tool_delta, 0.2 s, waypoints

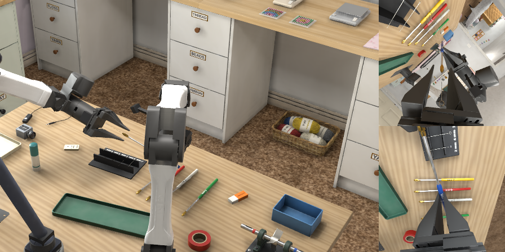R -62 1063 1439, -9 99 12, 41 -8 91, 8. L -162 1031 1478, 86 32 -39, 47 -79 40, 32. Camera 1978, 2 56 83, 100 -3 0

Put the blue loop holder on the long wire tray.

R499501500499500500492 L495494465501501484503
